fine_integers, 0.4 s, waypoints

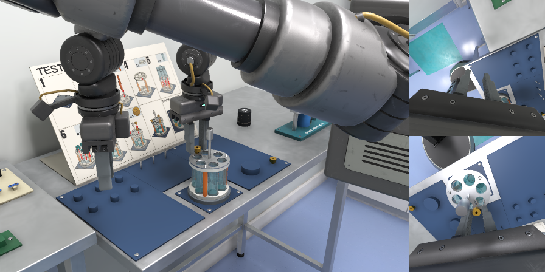R 459 52 92, 0 0 -100, 36 93 0, 24. L 452 330 145, 0 0 -100, 67 -74 0, 29. Base. Camera -13 726 492, 51 -76 -42, -83 -56 1
45864,5241,9160,5710,30885,30,2352,45164,33034,14506,-29326,-11241,34,2864,0,0,0

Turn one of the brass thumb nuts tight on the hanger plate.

45736,5237,9198,9921,29799,1,0,45135,33044,14507,-29330,-11239,26,2864,6,0,-1
